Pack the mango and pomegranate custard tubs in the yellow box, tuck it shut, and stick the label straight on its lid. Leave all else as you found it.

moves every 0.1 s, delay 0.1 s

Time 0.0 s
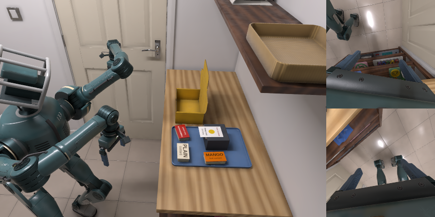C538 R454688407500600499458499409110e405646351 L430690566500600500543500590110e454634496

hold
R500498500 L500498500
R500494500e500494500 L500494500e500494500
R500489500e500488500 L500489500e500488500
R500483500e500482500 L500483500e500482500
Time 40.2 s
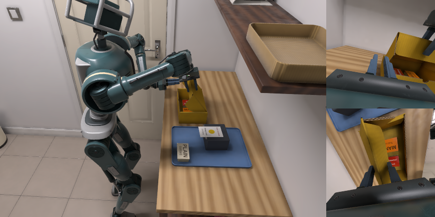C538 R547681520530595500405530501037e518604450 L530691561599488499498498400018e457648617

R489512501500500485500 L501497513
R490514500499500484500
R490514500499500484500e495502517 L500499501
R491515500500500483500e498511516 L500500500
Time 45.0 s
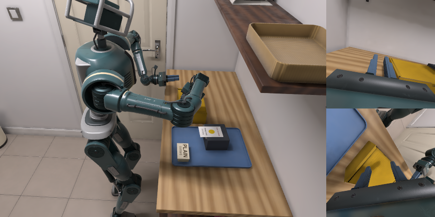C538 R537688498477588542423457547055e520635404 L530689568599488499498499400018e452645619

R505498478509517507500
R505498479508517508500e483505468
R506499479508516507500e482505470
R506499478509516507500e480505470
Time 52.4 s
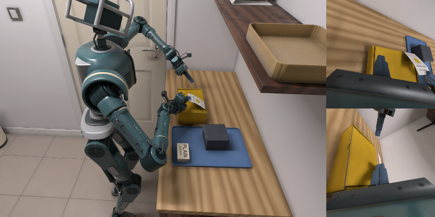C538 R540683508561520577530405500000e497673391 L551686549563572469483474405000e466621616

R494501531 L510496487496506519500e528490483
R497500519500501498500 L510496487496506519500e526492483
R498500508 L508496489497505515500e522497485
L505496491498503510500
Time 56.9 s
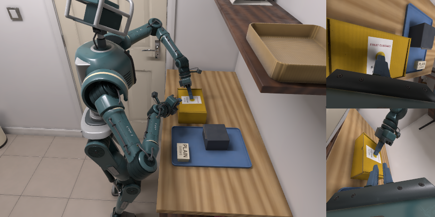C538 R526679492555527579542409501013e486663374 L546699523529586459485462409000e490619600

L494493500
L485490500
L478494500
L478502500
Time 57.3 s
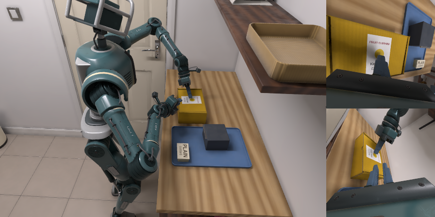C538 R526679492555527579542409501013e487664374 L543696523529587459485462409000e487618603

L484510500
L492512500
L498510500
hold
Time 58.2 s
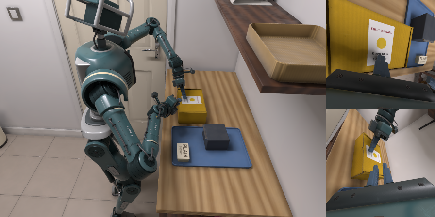C538 R526679492555527579542409501015e486664374 L537699523529586459485461409000e486620604

R500500500500500500540 L502479503500500500540
R500500500500500500535 L503467506500500500540e490482504
L504460512500500500540
L505459518500500500533
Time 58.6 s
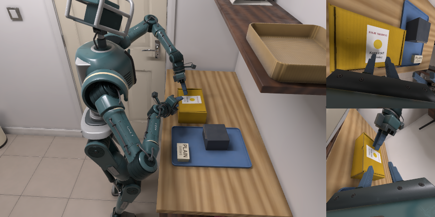C538 R526679492555526579542409501047e486664374 L538690524529586459485462409031e483616605

L505461521
L505466519
L504476513
L502485508
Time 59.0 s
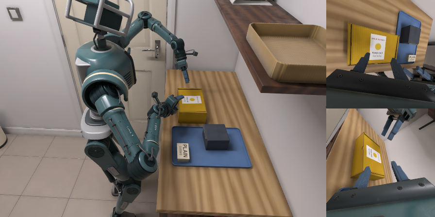C538 R526679492555526579542409501059e487664374 L540674533529586459485462409060e475612610

hold
hold
L500500500
hold
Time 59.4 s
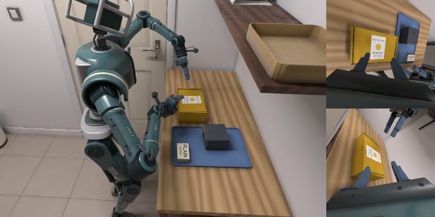C538 R526679492555527579542409501059e487664374 L540672534529586459485462409060e473611611

hold
hold
hold
hold
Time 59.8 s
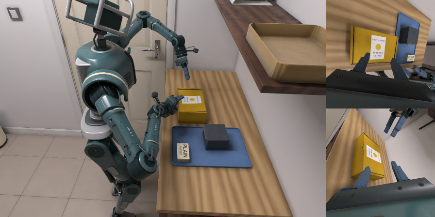C538 R526679492555527579542409501059e487664374 L540672534529586459485462409060e473611611

hold
hold
hold
hold
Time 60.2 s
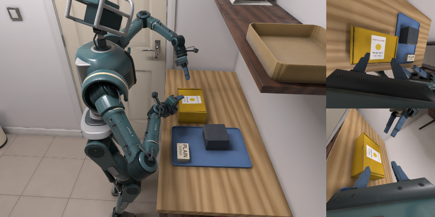C538 R526679492555527579542409501059e487664374 L540672534529586459485462409060e473611611

done
